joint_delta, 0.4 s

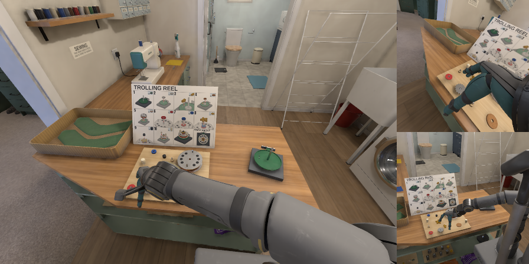R joints -61 -10 0 123 -17 26 60, 268 372 125, -15 38 -91, 93 36 0, 81, tips 13 -10 103, 18 89 104, 3 90 105. Torso joints 396. Base. Camera 24 167 578, 76 7 -64, 9 -100 0

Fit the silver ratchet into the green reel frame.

R495497495494504508494500 T489 B500500500
